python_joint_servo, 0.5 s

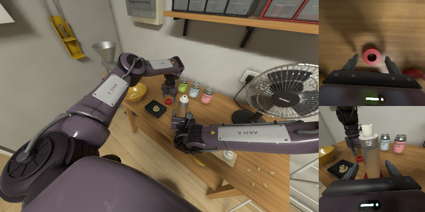R joints 101 -1 -125 107 -24 -72 -29, 512 141 114, 88 39 -26, 40 -92 -1, 80. L joints 98 21 -128 44 -69 30 105, 646 296 32, 0 0 -100, -20 -98 0, 80. Torso joints 715. Base. Camera 125 45 571, 58 37 -73, 54 -84 0
right.servo_j([1.768, -0.021, -2.187, 1.866, -0.425, -1.253, -0.511])
right.gripper.move(0.080)
left.servo_j([1.707, 0.362, -2.241, 0.765, -1.205, 0.528, 1.833])
left.gripper.move(0.080)
torso.move(0.715)
base.move(0.000, 0.000, 0.000)

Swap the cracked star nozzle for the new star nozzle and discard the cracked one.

right.servo_j([1.784, -0.097, -2.252, 1.709, -0.347, -1.136, -0.511])
left.servo_j([1.666, 0.356, -2.236, 0.742, -1.177, 0.515, 1.836])
